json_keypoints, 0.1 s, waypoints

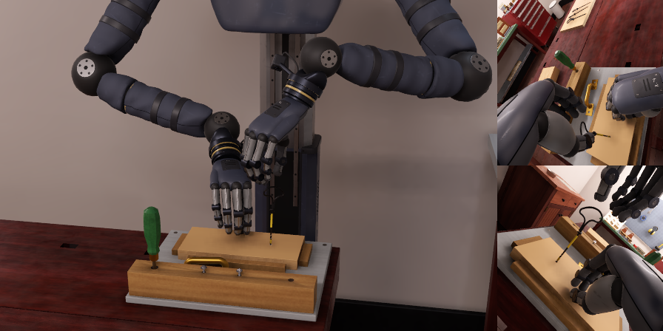R 431 -1 37, 36 14 -92, 87 32 39, 1, tips 15 39 123, 21 55 125, 4 55 125, -12 56 122, -27 58 110. L 456 49 163, -2 0 -100, -71 71 1, 32, tips 15 -24 125, 21 -71 125, 4 -70 126, -12 -71 122, -28 -73 109. Base. Camera 1688 273 652, -91 -19 -36, -20 98 -1
{"right": {"points": [388.1, -17.9, 147.6, 422.4, -4.6, 32.9, 440.4, 2.0, 41.0], "thumb": [15.2, 39.3, 123.5], "index": [20.9, 55.3, 125.3], "middle": [4.3, 54.9, 124.8], "ring": [-12.4, 56.0, 121.6], "little": [-27.5, 57.7, 109.6]}, "left": {"points": [458.3, 49.1, 282.6, 437.5, 67.3, 162.9, 474.4, 30.3, 162.3], "thumb": [15.3, -23.5, 124.9], "index": [21.4, -71.0, 125.5], "middle": [3.9, -70.5, 125.5], "ring": [-12.3, -70.7, 121.7], "little": [-27.9, -73.3, 109.2]}, "base": [0.0, 0.0, 0.000]}

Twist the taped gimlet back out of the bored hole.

{"right": {"points": [388.5, -18.0, 141.0, 413.7, -9.0, 22.4, 447.3, 3.5, 36.8], "thumb": [14.1, 21.4, 126.7], "index": [20.8, 55.0, 125.3], "middle": [4.1, 54.4, 124.6], "ring": [-12.5, 56.2, 121.7], "little": [-27.5, 58.2, 109.7]}, "left": {"points": [459.0, 53.0, 282.4, 444.5, 73.3, 162.6, 468.9, 31.4, 162.3], "thumb": [15.2, -27.2, 123.9], "index": [21.4, -69.2, 125.4], "middle": [3.9, -69.8, 125.5], "ring": [-12.3, -69.9, 121.7], "little": [-27.8, -71.7, 109.2]}}
